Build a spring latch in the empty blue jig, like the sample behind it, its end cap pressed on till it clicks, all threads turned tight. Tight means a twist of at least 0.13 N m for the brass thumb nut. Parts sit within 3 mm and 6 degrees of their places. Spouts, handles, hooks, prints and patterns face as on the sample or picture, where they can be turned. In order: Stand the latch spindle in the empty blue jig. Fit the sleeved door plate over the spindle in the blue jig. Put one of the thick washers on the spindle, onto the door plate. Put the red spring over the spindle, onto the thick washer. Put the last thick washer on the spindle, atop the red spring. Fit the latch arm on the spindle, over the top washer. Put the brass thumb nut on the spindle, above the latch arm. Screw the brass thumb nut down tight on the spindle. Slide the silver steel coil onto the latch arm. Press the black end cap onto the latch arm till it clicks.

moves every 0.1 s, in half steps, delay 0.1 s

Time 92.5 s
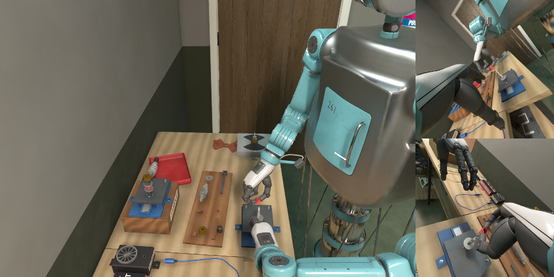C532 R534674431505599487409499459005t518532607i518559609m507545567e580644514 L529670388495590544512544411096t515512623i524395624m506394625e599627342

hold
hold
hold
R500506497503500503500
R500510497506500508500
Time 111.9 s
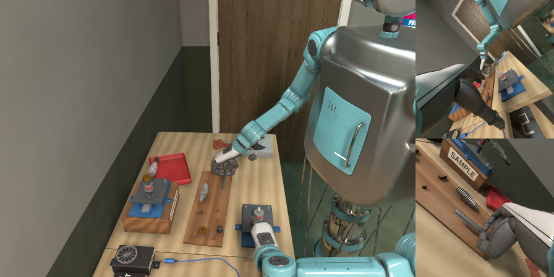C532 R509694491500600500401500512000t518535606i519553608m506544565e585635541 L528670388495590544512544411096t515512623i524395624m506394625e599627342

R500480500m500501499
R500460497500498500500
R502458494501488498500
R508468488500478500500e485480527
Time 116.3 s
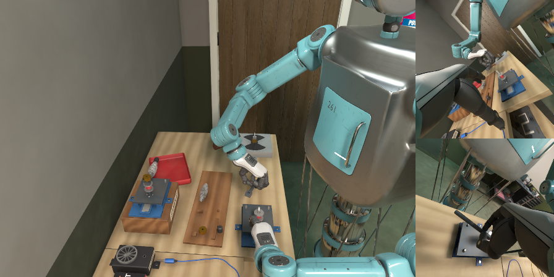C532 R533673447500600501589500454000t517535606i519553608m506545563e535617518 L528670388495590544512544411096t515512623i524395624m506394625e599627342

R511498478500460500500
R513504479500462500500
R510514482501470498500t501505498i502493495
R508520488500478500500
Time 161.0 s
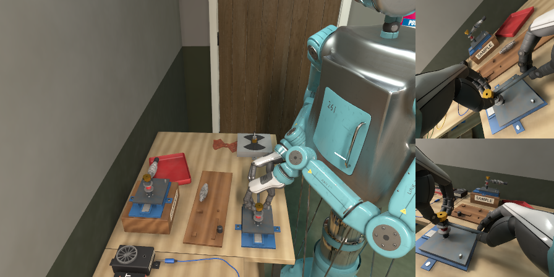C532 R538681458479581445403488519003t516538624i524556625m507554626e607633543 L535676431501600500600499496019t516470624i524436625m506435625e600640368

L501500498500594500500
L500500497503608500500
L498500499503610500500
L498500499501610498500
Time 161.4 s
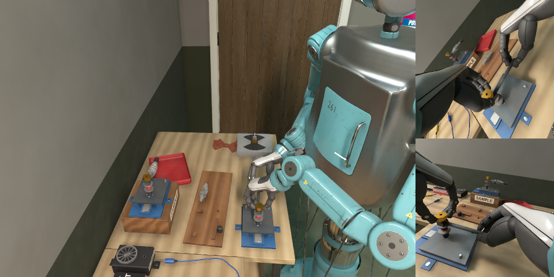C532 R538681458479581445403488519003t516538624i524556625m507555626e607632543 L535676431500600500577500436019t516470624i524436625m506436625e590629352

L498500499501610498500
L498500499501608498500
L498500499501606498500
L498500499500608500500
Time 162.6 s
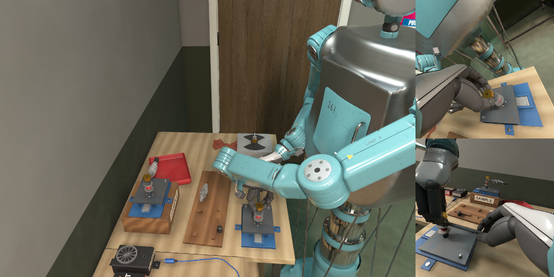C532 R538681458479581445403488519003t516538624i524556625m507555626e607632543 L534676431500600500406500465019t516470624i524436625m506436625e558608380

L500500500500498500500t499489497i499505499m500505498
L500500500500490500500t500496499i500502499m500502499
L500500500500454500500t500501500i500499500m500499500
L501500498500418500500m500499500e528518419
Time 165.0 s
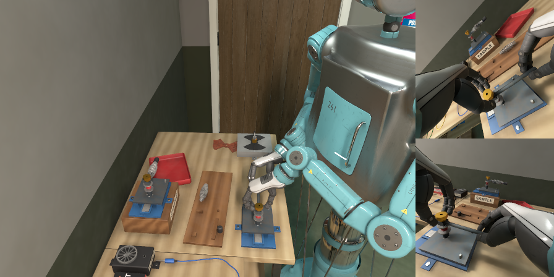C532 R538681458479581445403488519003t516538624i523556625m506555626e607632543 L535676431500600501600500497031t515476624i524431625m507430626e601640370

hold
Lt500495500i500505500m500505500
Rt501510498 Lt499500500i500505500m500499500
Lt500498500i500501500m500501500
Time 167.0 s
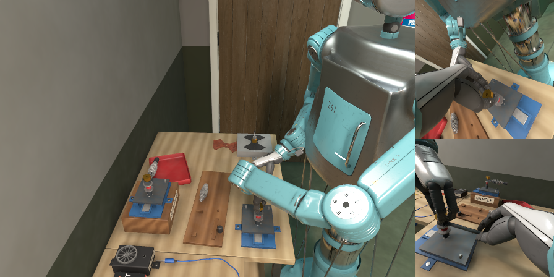C532 R538681458479581445403488519003t515538625i523556625m506555626e607633543 L534676430500600501446500416019t515470624i523436625m507435625e567613360

L500500503500608500500
L500500503500576500500
Rt501510496i500496499 L499498502499534502500
L500500500
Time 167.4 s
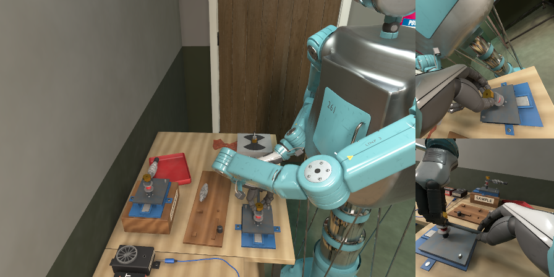C532 R538681458479581445403488519003t515538625i524556625m506555626e607633543 L534676431500600501406501465019t516470624i523436625m507435625e558608379

hold
hold
L500500500500498500500t500493498i500503499m500503498
L500500500500490500500t500499500i500501500m500501500
L500500500500456500500t500501500i500499500m500499500
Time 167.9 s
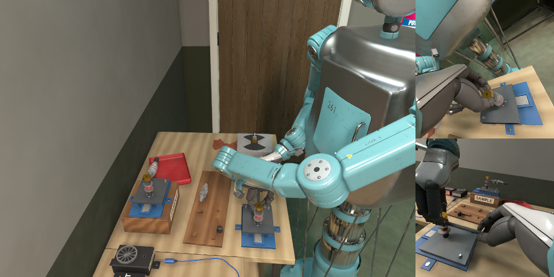C532 R538681458479581445403488519003t515538624i524557625m506555626e607633543 L534676431500600501407500464020t515470624i524436625m507435625e559609379

L500500500498418499500t500501500i500498500m500499500e527516423
L501500498498396499500t500502500i500498500m500498500
L501500498500392500500t500502500i500497500m500497500
L501502498500390500500t500503500i500497500m500496500
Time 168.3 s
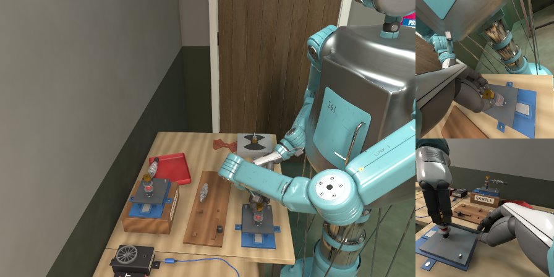C532 R538681458479581445403488519003t515538624i524557625m506555626e607632543 L534676431500600499442499419024t515473624i524434625m507433625e566613361

L501500498500390500500m500497500
L503500500501392498500t500502500i500498500m500499500
L504500501503394500500e571542464
L503500503502394501500t500501500
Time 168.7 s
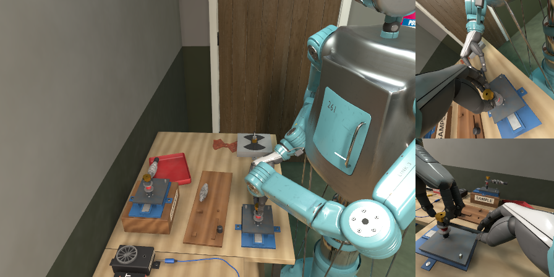C532 R538681458479581445403488519003t515538624i524557625m506555626e607632543 L535676430500600499506499400029t515475624i524431625m507430625e575616350

L502500501500392500500t500501500e579570516
L500500500500390500500
L500500500500388500500
L497500500498388499500
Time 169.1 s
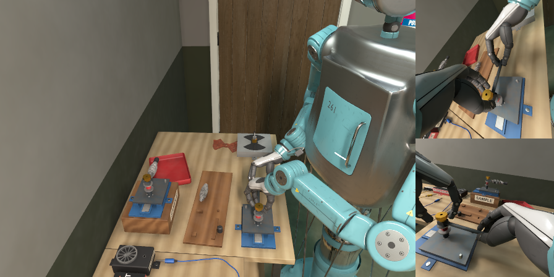C532 R538681458479581445403488519003t515538624i524557625m506555626e607633543 L535676431500600501580500439030t515476624i524431625m507430625e594633356

L500502500498392499500
L502502501497426500500
L503502500497468500500
hold
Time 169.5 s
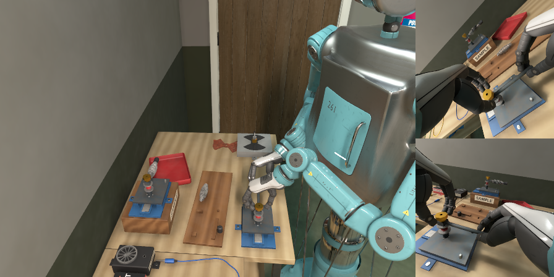C532 R538681458479581445403488519003t515538624i524557625m506555626e607633543 L535676431500600501600500497031t515476624i524431625m507430625e601641370

hold
hold
hold
Lt500498500i500502500m500502500
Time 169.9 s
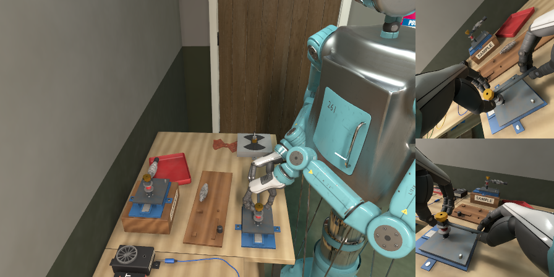C532 R538681458479581445403488519003t515538624i524557625m506555626e607633543 L535676431500600500600500498031t515476624i524431625m507430625e601641370

Lt500495500i500505500m500505500
Lm500505500
Lt500496500i500505500m500505500
Lt500496500i500505500m500501500
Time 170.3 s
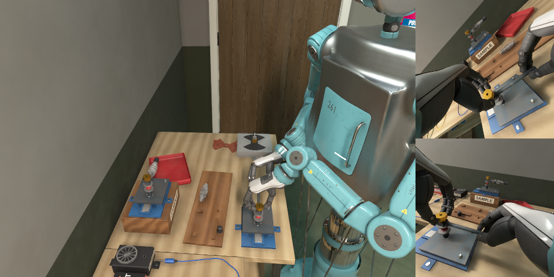C532 R538681458479581445403488519003t515538624i524557625m506555626e607633543 L535676431500600500600500498023t515472624i524434625m507434626e601641370

Lt500498499i500501499m500502499
Lt500493498i499502499m500503498
Lt501490497i499504498m499505498
L500500500500504500500
L500500500500540500500e483482456
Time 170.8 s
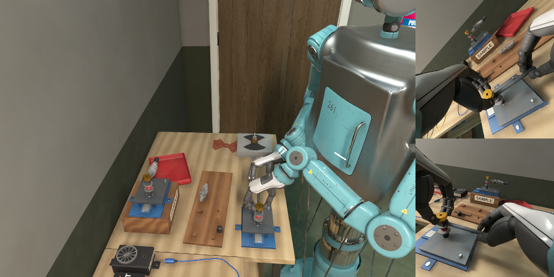C532 R538681458479581445403488519003t515538624i524557625m506555626e607633543 L535676431500600500600500497020t515470624i524436625m506435625e601641370

L500500500500582500500m500505498
Rt502509497i498495498 L500500497500604500500t501491498i499505499m500506498
L498500499501610498500t500490498
L500500500501610498500
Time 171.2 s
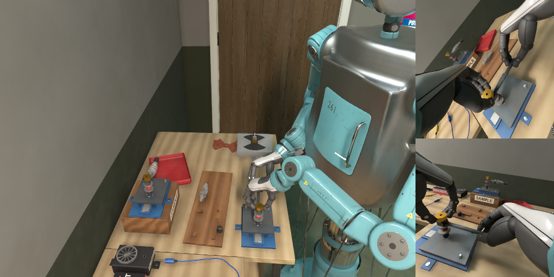C532 R538681458479581445403488519003t515538624i524556625m506555626e607632543 L535676431500600499577499436020t516470624i524436625m506435625e592631354

L498500499503610500500
L498500499503608500500
L498500499501606498500
L498500499501608498500
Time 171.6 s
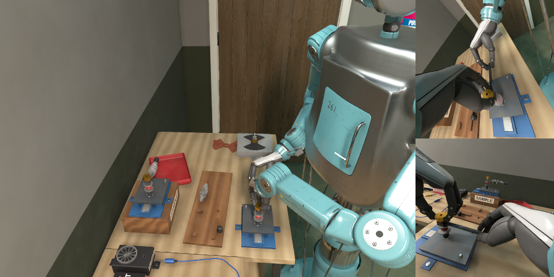C532 R538681458479581445403488519003t516538624i523556625m506555626e607633543 L535676430500600499511499401020t515470624i524436625m506435625e576617350

L499500502501610498500
L499500502500610500500
L499500502502610501500
L500500503502612501500
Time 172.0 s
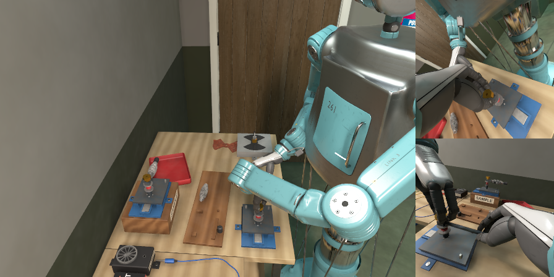C532 R538681458479581445403488519003t516538624i523556625m506555626e607633543 L534676430500600500445500416020t515470624i524436625m506435625e567613360

L500500503500608500500
L499500502500576500500
hold
hold
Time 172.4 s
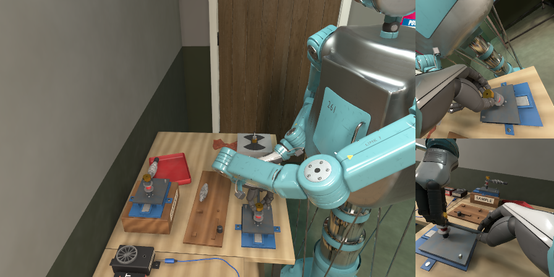C532 R538681458479581445403488519003t516538624i523556625m506555626e607633543 L534676431500600501406501465020t515470624i524436625m506435625e558608379

L500500500499500502500
hold
Lt500494498i500503499m500503499
L500500500500498500500t500499500i500501500m500501500
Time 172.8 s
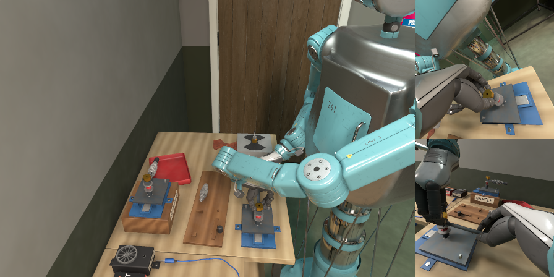C532 R538681458479581445403488519003t516538624i523556625m506555626e607632543 L534676431500600500406500465020t515470624i524436625m506435625e558608379

L500500500500480500500t500501500i500499500m500499500
L501500498500444500500t500501500i500498500m500498500
L501500498500410500500t500502500i500497500m500498500e532522414
L501500498500394500500t500502500i500497500m500497500
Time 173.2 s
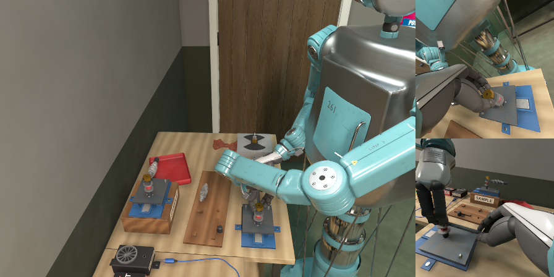C532 R538681458479581445403488519003t516538624i523556625m506555626e607632543 L534676431499600500425499434024t515472624i524434625m506433625e562611370

L501500498501392498500t500503500i500496500m500497500
L501500498501390498500t500503500i500498500
L501500498500390500500e557516425
L503500500500392500500e561526445
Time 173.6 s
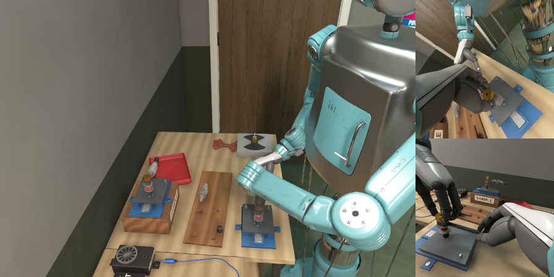C532 R538681458480581445403488519003t516538624i523556625m506555626e607632543 L534676430500600499483499401030t515475624i524431625m506430625e570615356

L503500503503394500500e573550473
L502500501503392500500
L500500500500390500500
L499500502500390500500
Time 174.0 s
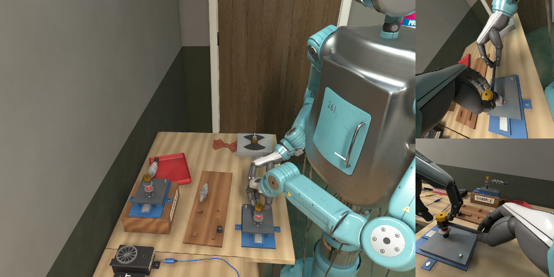C532 R538681458479581445403488519003t516538624i523556625m506555626e607633543 L535676430501600500564500423030t515476624i524431625m506430625e588627350

L499500502500390500500
L500502500498388499500
Rt501510497m500494497 L500502500497400500500e533546590
L502502501497440500500
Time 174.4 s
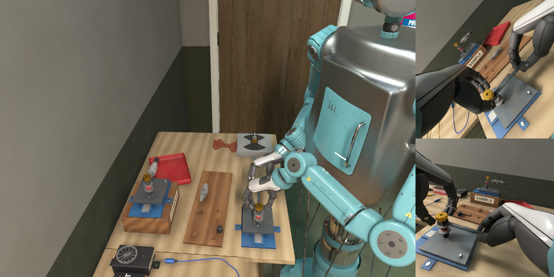C532 R538681458479581445403488519003t516538624i523556625m506555626e607633543 L535676431501600501598500480030t515476624i524431625m506430625e598637362

hold
hold
hold
L500500500t500498500i500501500m500501500
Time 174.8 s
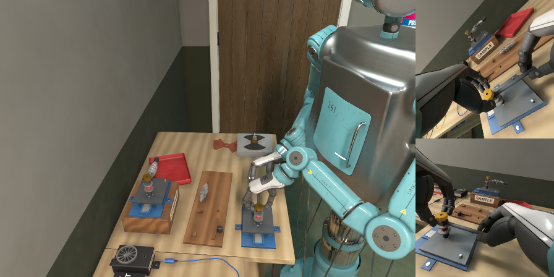C532 R538681458479581445403488519003t515538624i523556625m507555626e607633543 L535676431500600500600500497030t515476624i524431625m506430625e599640369

Lt500494500i500505500m500505500
hold
Lt500495500i500505500m500505500
Lt500498500i500499500m500505500
Lt500499500i500501500m500501500
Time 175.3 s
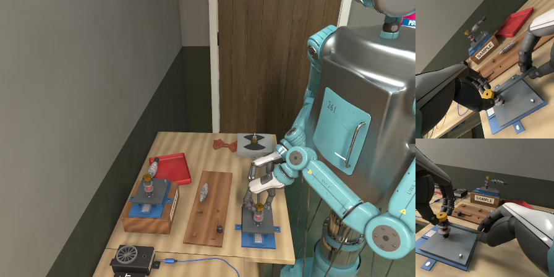C532 R538681458479581445403488519003t515538624i523556625m507555626e607633543 L535676431500600500600500497022t515471625i524434626m506436626e599640369

Lt500495498i499503499m500502498
Lt501491497i499505499m500503498
Lt501493498i499504499
L500500500500530500500t501493498i499504499
L500500500500574500500i499505499m500504499e473466427
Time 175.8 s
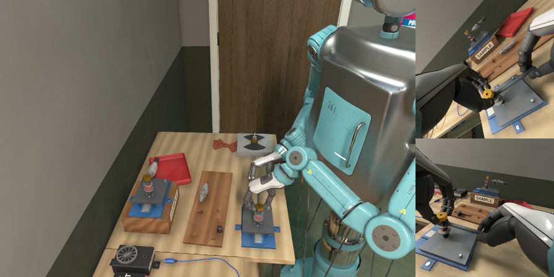C532 R538681458479581445403488519003t515538624i523556625m507555626e607633543 L535676431500600500599500490020t515470624i524434625m506435625e599639367

L498500499500602500500
L500500497501610498500t500491498
L501500498501610498500t500490497i499506498m500505498
L500500500501610498500t500489497
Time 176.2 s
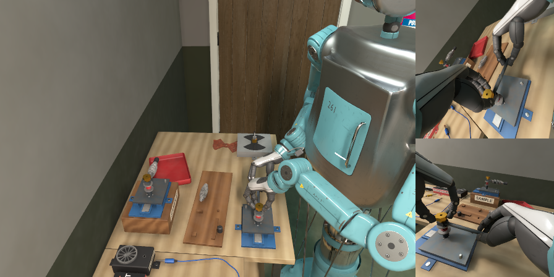C532 R538681458479581445403488519003t515538624i523556625m507555626e607633543 L535676430500600499566499425020t515470624i524435625m506436625e588627350

L498500499501608498500
L498500499503606500500
L498500499503608500500
L499500502501610498500
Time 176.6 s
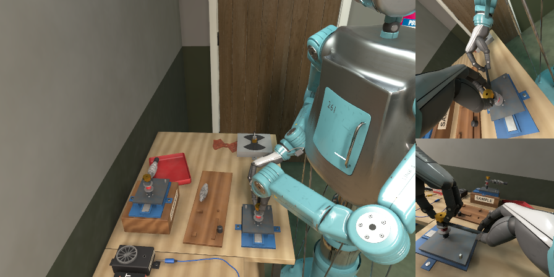C532 R538681458479581445403488519003t515538624i523556625m507555626e607633543 L535676430500600500495500400019t515470624i524435625m506436625e573615351

L499500502500610500500
L499500502500610500500
L499500502500610500500
L500500503500610500500
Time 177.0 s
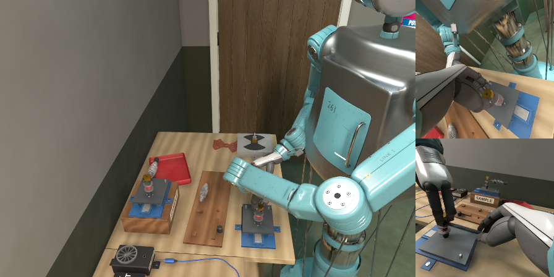C532 R538681458479581445403488519003t515538624i523556625m507555626e607633543 L534676430500600500433500426019t515470624i524435625m506436625e564612364

L500498503500584500500
L502498501500542500500
L500500500
Lt501491498i500505499m500504499
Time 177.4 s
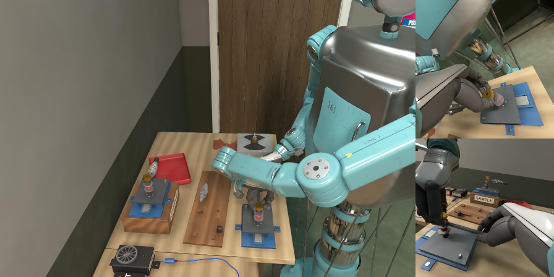C532 R538681458479581445403488519003t515538624i523556625m507555626e607633543 L534676431501600501406501465019t515470624i524435625m506436625e558608380

Lt501493498i500504499m500503499
Lt500495499i500503499m500502499
L500500500499498502500t500498500i499501500m500501500
L501500498499486502500t499500500i499499500m500499500
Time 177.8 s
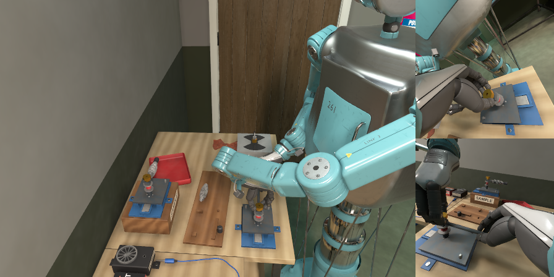C532 R538681458479581445403488519003t515538624i523556625m507555626e607633543 L534676431500600500406500465021t515471624i524435625m506436625e558608380

L501500498500450500500t500501500i499498500m500499500e513508448
L501500498500414500500t500502500i500498500m500498500
L500500497500394500500t501502500i500497500m500497500
L500500497501390498500t501503500i500498500
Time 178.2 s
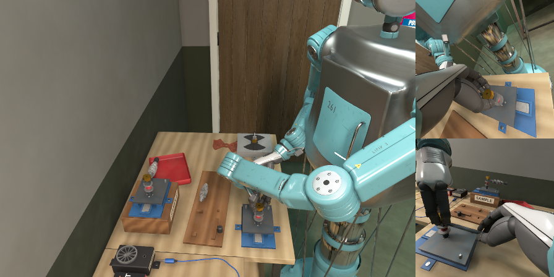C532 R538681458479581445403488519003t515538624i523556625m507555626e607632543 L534676430500600499436499423025t514473624i524432625m506433625e563611365

L501500498503388500500i500499500
L503500500502388501500t500501500
L503500503501388498500t500501500m500499500e573538447
L503500503501388498500t500501500i500499500e586564477
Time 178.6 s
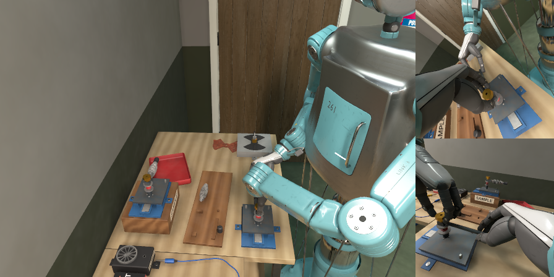C532 R538681458479581445403488519003t515538624i523556625m507555626e607632543 L535676430500600499510499401028t515475624i524431625m506432625e576617350

Rt501510497i500496499m499493497 L502500501500388500500m500499500
L500500500500388500500t500501500e583574527
L498500499500386500500m500499500
L498500499499396502500
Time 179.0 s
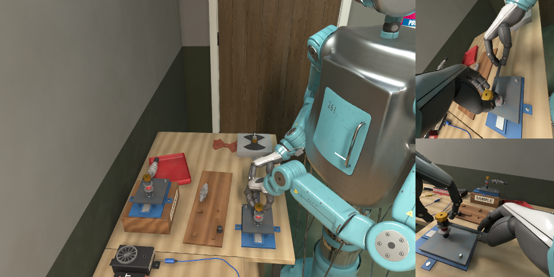C532 R538681458479581445403488519003t515538624i524556625m506554626e607633543 L535676430501600500578499438030t515475624i524430625m506431625e593632354

L500498500499434502500
L500500500
hold
hold
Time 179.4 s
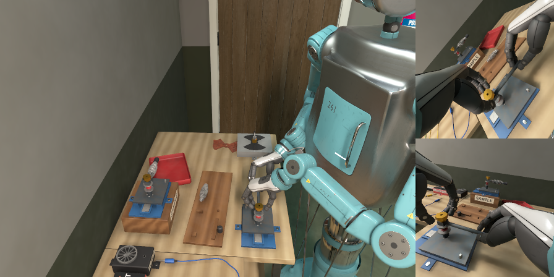C532 R538681458479581445403488519003t515538624i524556625m506554626e607633543 L535676430500600501593500463031t515476624i524430625m506430625e598637361

L502502501500500500500
hold
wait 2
R500498500
hold
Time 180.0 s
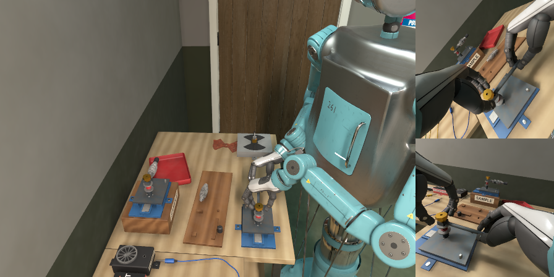C532 R538681458479581445403488519003t515537624i524556625m506554626e607633543 L535676430500600501593500463031t515476624i524430625m506430625e598637361

hold
Lm500501500
Lt500495500i500505500m500505500
hold
Lm500505500
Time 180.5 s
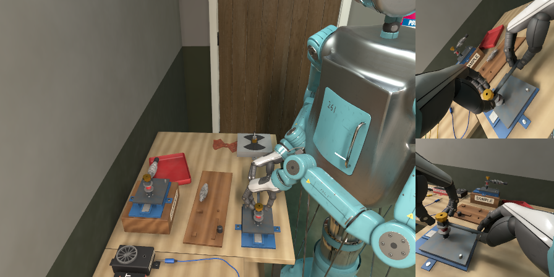C532 R538681458479581445403488519003t515537624i524556625m506554626e607633543 L535676431500600501593500463026t515474624i524432625m506433625e598637361

Lt500496500i500499500m500505500
Lt500501500i500499500m500505500
Lt501495498i500504499m500503498
Lt501487496i499508498m500506497
Lm500505497
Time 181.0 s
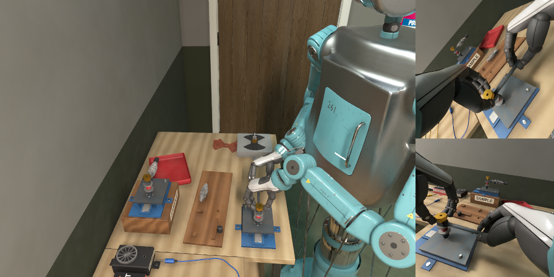C532 R538681458479581445403488519003t515537624i524556625m506554626e607633543 L535676430500600500593500463020t515471624i524435625m506436625e598637361

L500500500500522500500t501489497i499505499m500504498
L500500500500556500500t501488497i499506499m500505498
L498500499500580500500t502485496i499507498m500507497
L498500499500586500500i499508498
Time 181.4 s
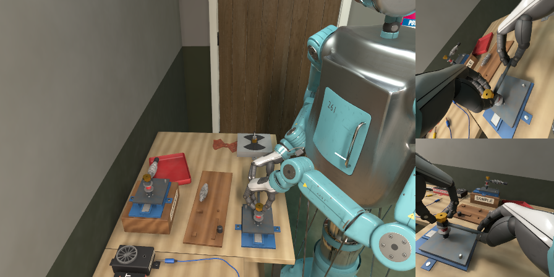C532 R538681458479581445403488519003t515537625i524556625m506554626e607633543 L535676431500600500580500440019t515470624i524435625m506436625e595634357

L498498499500564500500t502483495i499509498m500508497
L498498499501532498500t502481494i499510497m499509497
Lt502480493i498511497m499509496
Lt502478492i498513496m499511495
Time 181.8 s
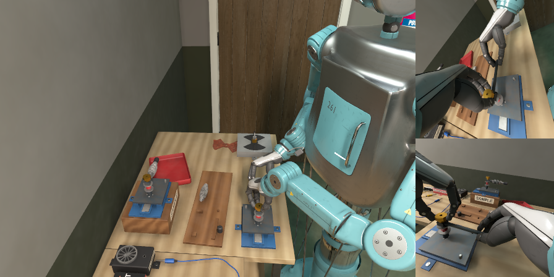C532 R538681458479581445403488519003t515537625i524556625m506554626e607633543 L535676430501600500553500415018t515469624i524435625m506437625e587626350

hold
hold
hold
L502500501500536500500
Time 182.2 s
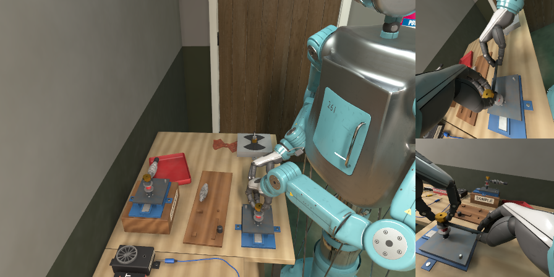C532 R538681458479581445403488519003t515537625i524556625m506554626e607633543 L535676430501600500553500415018t515469624i524436625m505437625e587626350

L500500500500574500500t501485496i498509498m501507498
L498500499500592500500
L497500500502586501500t501483495i498510497m500508497
L500498500502556501500t501480493i498512496m500510496
